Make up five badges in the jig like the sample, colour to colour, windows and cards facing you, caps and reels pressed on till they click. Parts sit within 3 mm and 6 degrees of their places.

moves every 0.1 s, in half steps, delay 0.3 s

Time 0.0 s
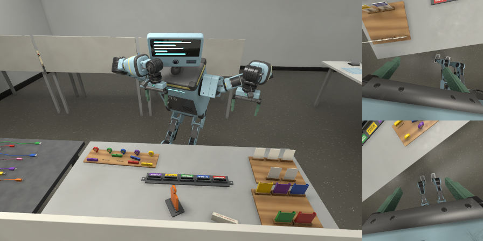C534 R468637501501600500409500542110e409598547 L588635471500600499409500541110e628602533

hold
R500496500e498506495 L500496500
R502482501e498512487 L500484500e504494497
R502468501e500508484 L500468500e506484494
R500456500e503496486 L502456501e505472496
R500446500497500501500e507486488 L501446503497500501500e501460498
R502444501e509482491 L499446502e500456500
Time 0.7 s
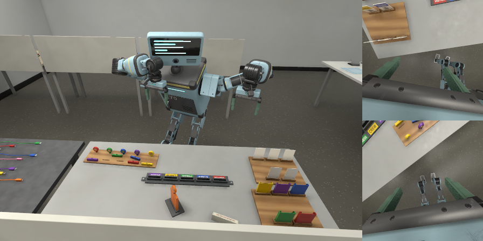C534 R468634501501600500409501542110e408599546 L588632471500600499409500541110e628601533

R502450501e507476495 L500452500e500458500
R500458500e506474497 L500458500e501460498
R500458500e507472499 L500456500e500458500
R502460501e507474499 L500460500e502458501
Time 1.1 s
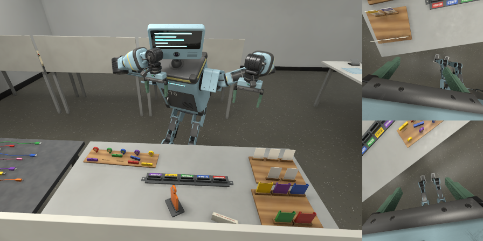C534 R468622501500600499409501542110e410596543 L588621471500600498409501541110e629593533

R499460502e507474499 L502460501e502456501
R500458500e508472502 L500458500e501454503
R501462498e511476501 L500462500e502456501
R501470498e509482500 L498470499e503456499
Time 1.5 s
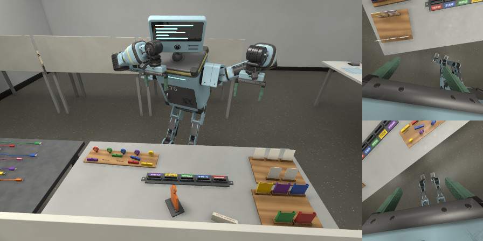C534 R468613501500600499409501542110e411590543 L588611471500600498409500541110e629584533

R499480497e505486503 L499480497e503462499
R497498496503500499500 L499496497503500499500e500482496
L499504497
R498502499
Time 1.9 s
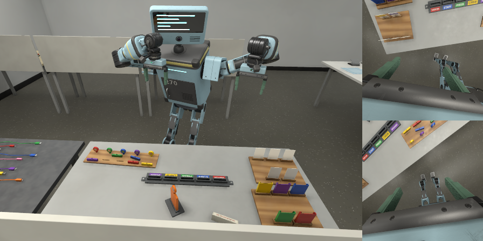C534 R468605501500600499409501542110e413585543 L588603471500600498409501541110e629574533

hold
R501496503
hold
B506503502
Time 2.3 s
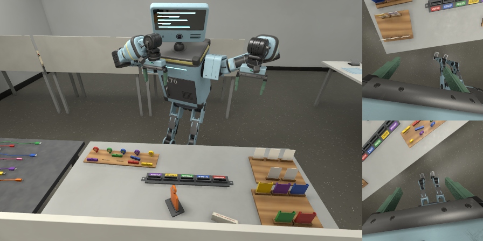C534 R467606501501600501409500542110e414585543 L588604471500600499409500541110e629572532

B516509504
B528517508
B538524510
B547528513
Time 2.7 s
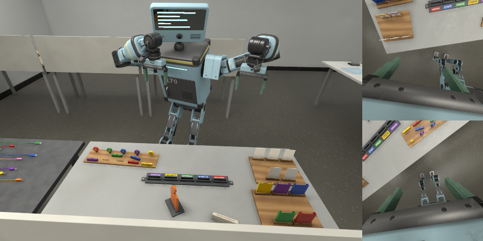C534 R468605500501600500409501542110e414585542 L588603470500600499409501541110e629572532

B551531514
B552531514
B550530514
B546528513
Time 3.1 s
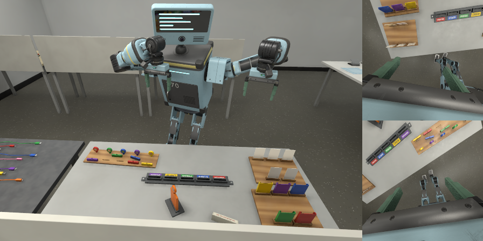C534 R474606478501600500408500539110e418585522 L596604452500600499407500538110e634572518

B538523511
B528516508
B516509504
hold
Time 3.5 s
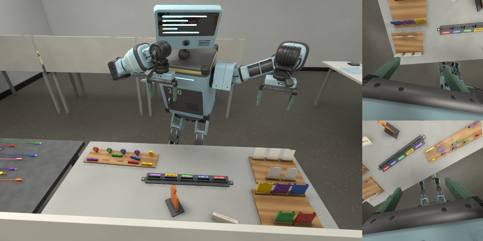C534 R482606451500600501406500535110e424585493 L604604430500600499406500534110e640572498

hold
hold
hold
hold
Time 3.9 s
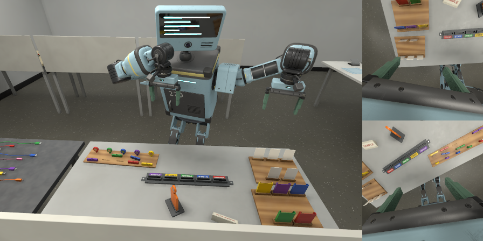C534 R484606444500600501406500534110e427585482 L607604425500600499406500533110e643572490

hold
hold
hold
L500500500
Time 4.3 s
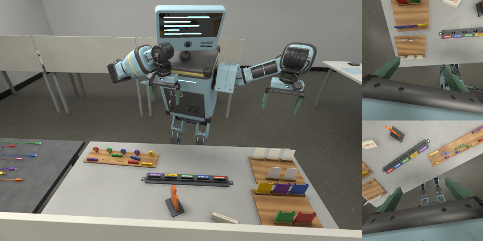C534 R484606445501600500406500534110e427585482 L607604425500600499406500533110e643572490

L504504497
L508508498499496502500
L514512496500492504500
L520520493500490504500e509516505
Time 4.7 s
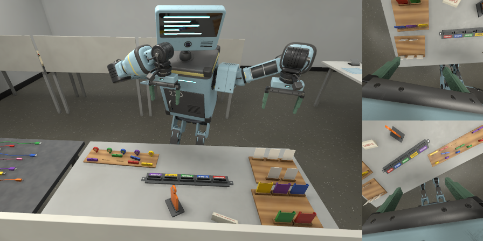C534 R484606445501600500406500534110e427585482 L607604425500600499406500533110e643572490

L526526489500490504500e510520506
L529534489500488504500e513528505
L533542486501484507500e517538503
L534548484501484507500e516542500
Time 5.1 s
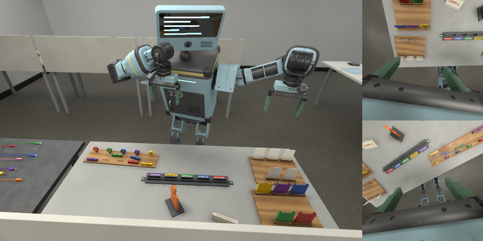C534 R484606445501600500406500534110e427585482 L611607424498600499404498528110e644575491

L530556483501484507500
L527564481502484508500e513546498
L522568478502484508500e511552492
R500500500 L515574476502486505500e508556486
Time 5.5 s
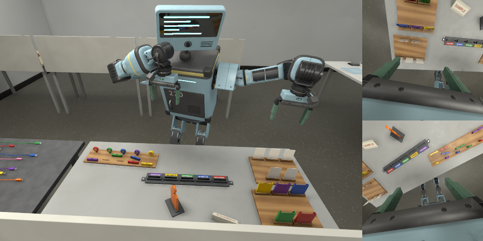C534 R484606445501600500406500534110e427584482 L618617421492600499402493517110e647582491

L507578474503488504500e503554481
L498580474504490505500e499552477
L490578472505492503500e497552473
L483576470503494502500e492546466
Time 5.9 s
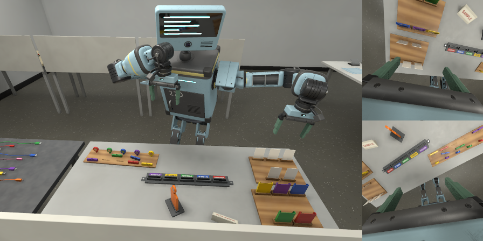C534 R484606445501600500406500534110e427585482 L622632416487599499401487505110e650593489

L476572469503496499500
L472568468502498497500e485540462
L467560468501500494500e481534460
L466552467499502493500e478526461
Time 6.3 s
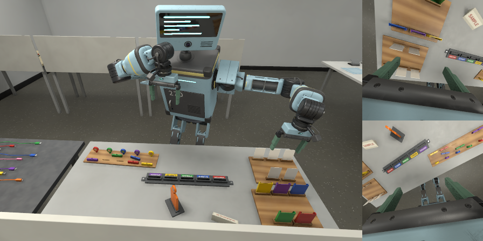C534 R484606445501600500406500534110e427585482 L620649410485599502401485499110e649604483

L465548469499502493500e479516463
L466536470499502493500e478510465
L469532474498504492500e479508468
L472528476498504492500e481508473
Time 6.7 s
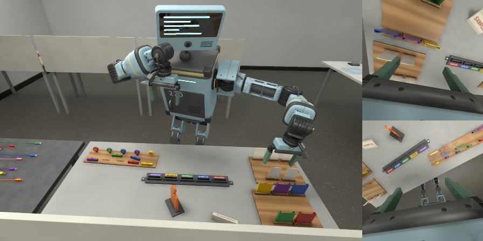C534 R484606445500600500406500534110e427585482 L613662403489599503401489499110e644612475

L478520478498504492500e481504473
L479516479498504492500e481504476
L484510484497502494500e486500481
L488508489498502495500e491498491
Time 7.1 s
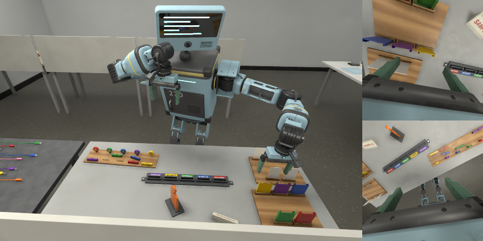C534 R484606445500600500406500534110e427585482 L606669397495600502400495502110e640614468

L492504493497502496500
hold
hold
L501500498
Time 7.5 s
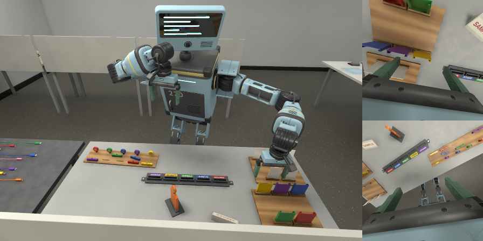C534 R484606445500600500406500534110e427585482 L603671394500600500400500504110e636614463

hold
hold
L503512504500500500460
L505526507
L505536507
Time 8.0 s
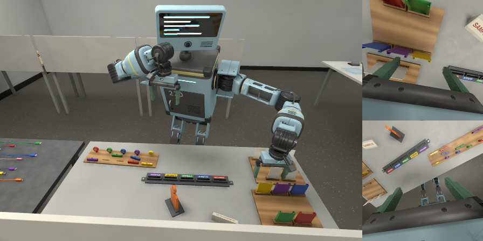C534 R484606445501600500406500534110e427585482 L603671394500600500400500504110e636614463

L503538504
L500536500
L498532499
L500534500
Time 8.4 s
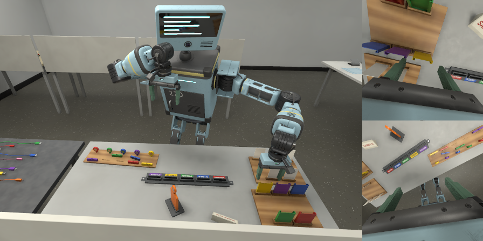C534 R484606445501600500406500534110e427585482 L603676395500600500400500504074e637615464

L500536500
L500528500
L498518499
L498506499500498500500
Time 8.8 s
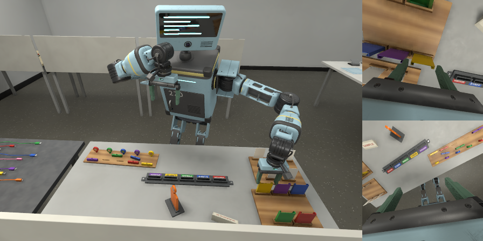C534 R484606445501600500406500534110e427585482 L604684395500600500400500504070e636617463

L500502500
hold
hold
R480506507e476496510 L500500500500500500488
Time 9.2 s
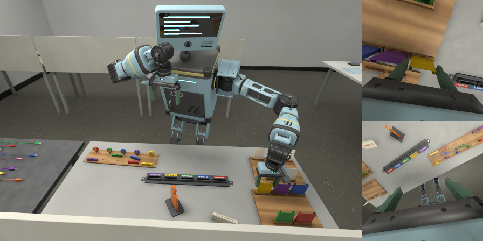C534 R484606445501600500406500534110e427585482 L603688394500600500400500504070e635619463

R457514515e448492524 L500496500
R430524527e419484542 L499476502
R411530537e403478560 L495456502
R400534540e400474573 L476444505
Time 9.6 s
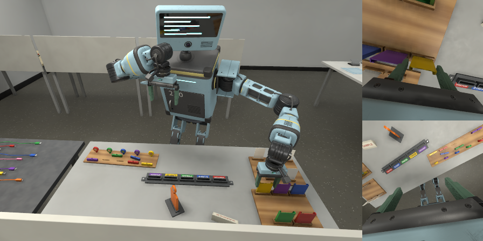C534 R482607446500600500406500534110e425584483 L604688394500600500400500503070e635619463

R400532540e408476579 L454438509
R400534540e417496575 L426456514
R400534540 L402476516
R399536538 L391494519
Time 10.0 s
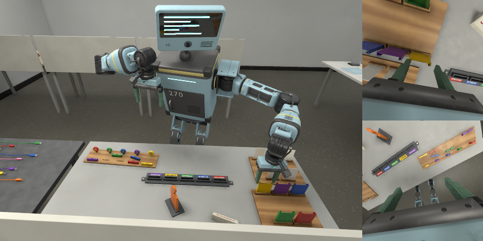C534 R462613454501600500406501534110e406580495 L600678395500600500400500503058e636617463

R399534538 L388500520
R401532539 L390504521e455512457
R402532541e448530581 L390506521e449510456
R400534540e455528585 L390506521e442512456
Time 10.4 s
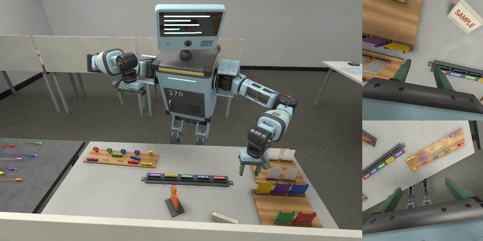C534 R441621462501600500406501534110e388583512 L579674399500600500400500503058e631617458

R401530539e463530583 L391502519
R401536539502498501500e467536585 L390508521500502500500
R401534539e476530580 L391506519
R401532539e481524583 L391504519
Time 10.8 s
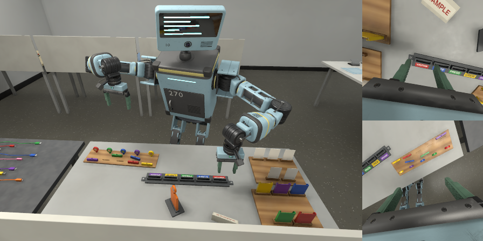C534 R419628471501600500406501534110e377591529 L555675403500600500400500503058e620619448

R401536539e487528577 L391506519
R401534539 L391506519
R401534539 L393506520
R401534539 L401504518
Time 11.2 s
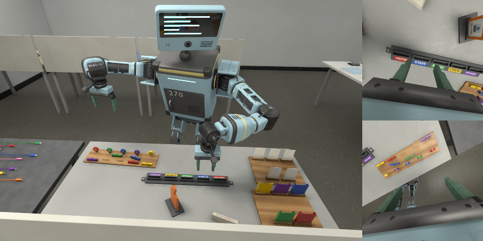C534 R398636480501600500406501533110e371597547 L531676408500600500400500504058e603622440

R401534539499500502500 L411504517
R401534539 L422504514
R403532540 L431506512
R406532537 L447510509e453500499
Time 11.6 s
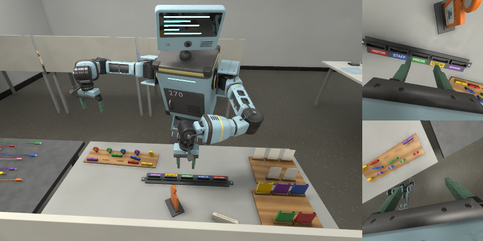C534 R376643489501600500406501533110e370603562 L508677412500600500400500504058e584625435

R410532535 L462512506
R418532532 L476512503
R428528526 L487514502
R447528521 L495512502
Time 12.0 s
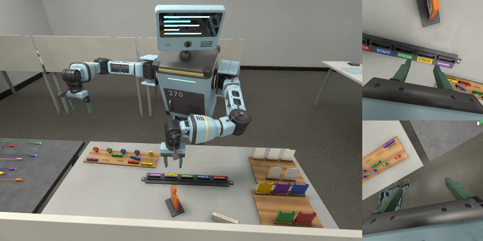C534 R355651498500600500406500533110e371606571 L495679414500600500400500504058e570626434

R465524513 L497506501
R483518506
R495512502
R500508500
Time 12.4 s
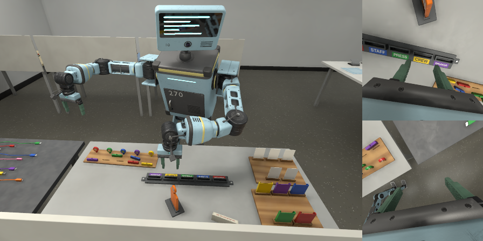C534 R341657503500600500406500533110e371607573 L492681415500600500400500504058e566627435

hold
hold
hold
L523500496500500500512
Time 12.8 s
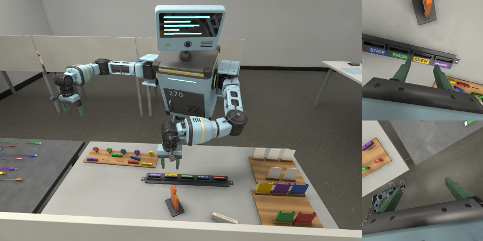C534 R340659504500600500406500533110e371608574 L492682415500600500400500504058e566627435

L548498492
L577496485
L599496482
L610496479e600490510
L612494480e599486516
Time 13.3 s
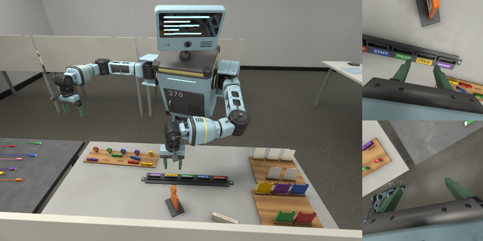C534 R340659504500600500406500533110e371608574 L497681414500600500400500504058e571627435

L609494481e594486520
L609496481
L610496479
L610492479
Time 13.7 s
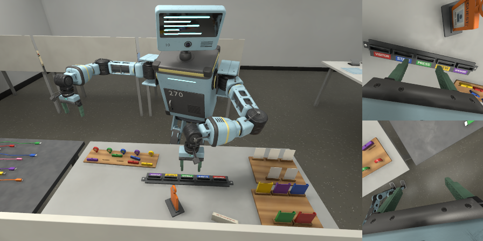C534 R340659504500600500406500533110e371608574 L520680410500600499400500504070e592625437

L609496481
L609496481
L610496479e565480540
L610494479e557478541
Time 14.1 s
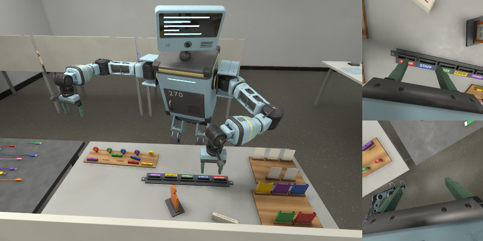C534 R340659504500600500406500533110e371608574 L544679405500600499400500504070e611623443

L609494481e554482543
L606496481e545484539
L602498481
L596494480
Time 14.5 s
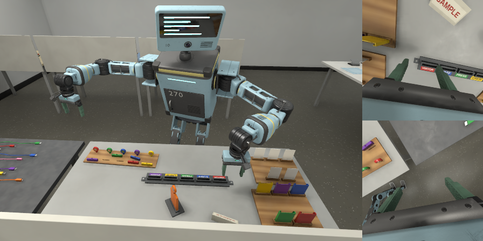C534 R340659504500600500406500533110e371608574 L568678401500600500400500504070e625619452

L587498484500498500500
L574502486
L554508489
L535512494
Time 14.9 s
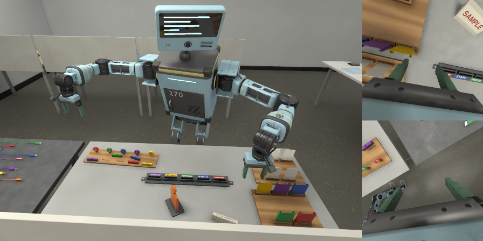C534 R340659504500600500406500533110e371608574 L590677397500600500400500504070e634617460

L518514496
L505510498
hold
L500502500
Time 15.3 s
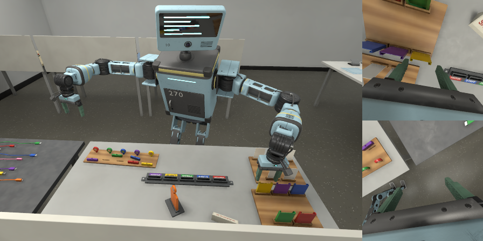C534 R340659504500600500406500533110e371608574 L603678395500600500400500503070e636616464

hold
hold
L499512502
L499524502
L499532502
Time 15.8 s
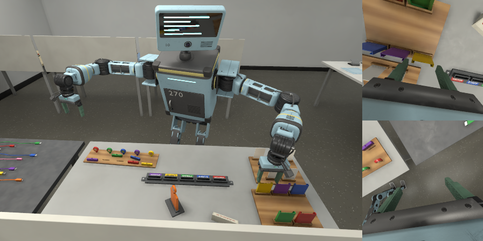C534 R340659504500600500406500533110e371608574 L604680395500600500400500503070e636616464

L498532499
L498524499
L500514500
L500506500
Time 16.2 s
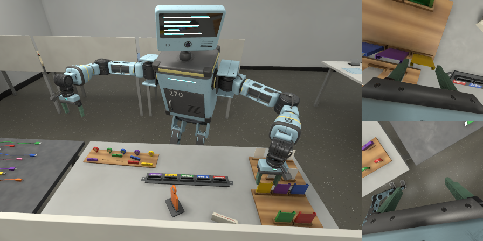C534 R340659504500600500406500533110e371608574 L603685395500600500400500503070e636618463

hold
hold
hold
L500500500501500498488
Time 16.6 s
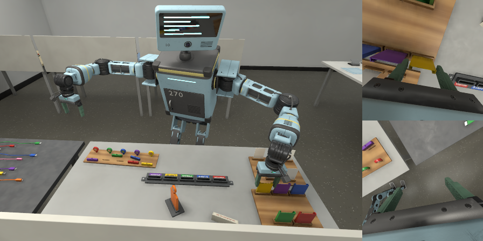C534 R340659504500600500406500533110e371608574 L603688395500600500400500503070e636619463

hold
L500500500500500500500
hold
L502488501500500500496
L500468500
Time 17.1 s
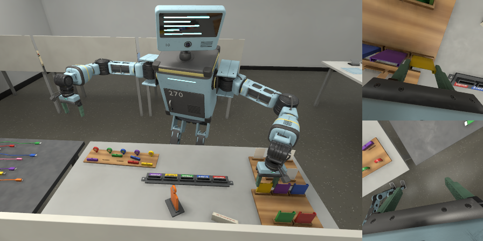C534 R340659504500600500406500533110e371608574 L603688395501600500400501503061e635619463

L487448502
L467438507
L440448510e490486485
L412466515
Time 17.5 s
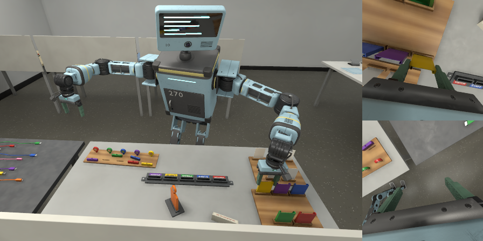C534 R340659504500600500406500533110e371608574 L603683395501600500400501503061e636618463

L395484520
L390496521
L390504521
L391506519
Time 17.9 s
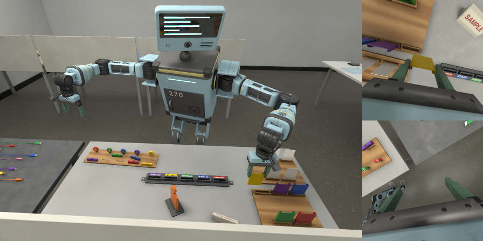C534 R340659504500600500406500533110e371608574 L588674397501600500400501503061e634616460

L389506519e444510457
L388506520
L388504520499502502500
L390508521
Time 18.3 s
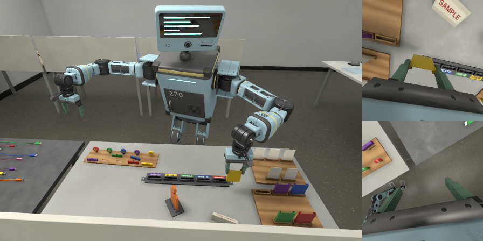C534 R340659504500600500406500533110e371608574 L564674402501600500400501503061e624619452

L391506519
L391506519e416508465
L391504519e413504468
L393504520e412506474
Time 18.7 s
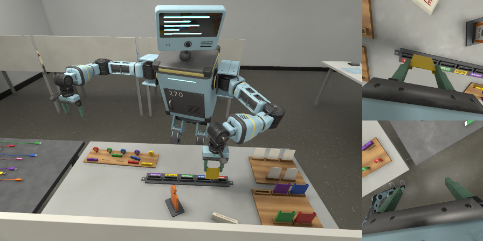C534 R340659504500600500406500533110e371608574 L540676406500600500400500504061e610622443

L398506519
R500498500 L406504517
L416504515
L426506514
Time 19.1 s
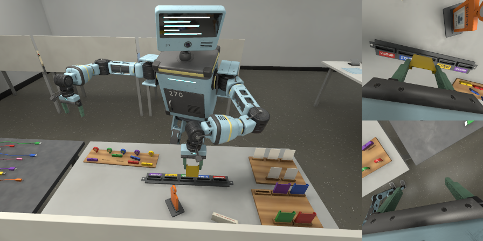C534 R340659504500600500406500533110e371608574 L516677410500600500400500504061e591624436

L439508512
L454512509
L470512504
L483512502
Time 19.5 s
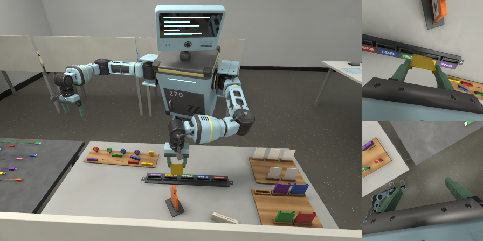C534 R340659504500600500406500533110e371608574 L498678414500600500400500504061e574625434

L490510501
L497508501
L499504502
L500502500
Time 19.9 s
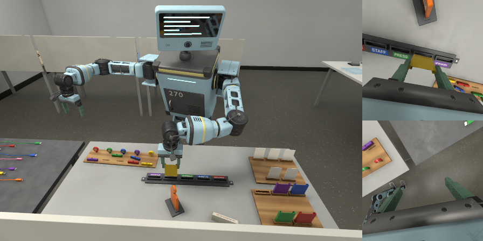C534 R340659504500600500406500533110e371608574 L492681414500600500400500504061e567627435

hold
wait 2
L500510500
L498520499
L498524499500498500500e497504501
